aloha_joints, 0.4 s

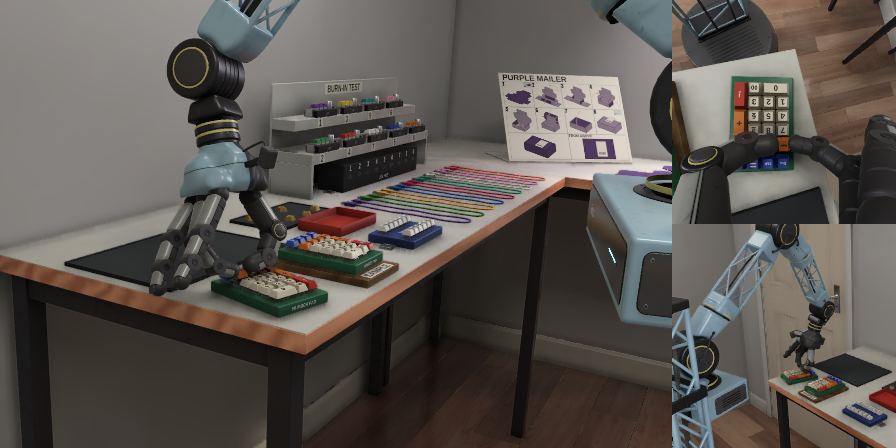R joints 19 41 17 107 3 52 -65, 615 -3 32, -29 25 -93, 53 84 6, 10, tips 0 -18 157, 30 113 166, 0 15 161, -30 110 168. Torso joints 456. Camera 286 900 340, 21 -95 -24, -97 -23 4
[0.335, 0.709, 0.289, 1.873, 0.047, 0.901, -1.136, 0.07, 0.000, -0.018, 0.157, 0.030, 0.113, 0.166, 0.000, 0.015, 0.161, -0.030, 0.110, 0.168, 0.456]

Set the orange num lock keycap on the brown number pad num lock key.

[0.339, 0.703, 0.290, 1.864, 0.048, 0.917, -1.138, 0.00, 0.000, -0.017, 0.156, 0.030, 0.117, 0.164, 0.000, 0.011, 0.159, -0.030, 0.110, 0.168, 0.456]
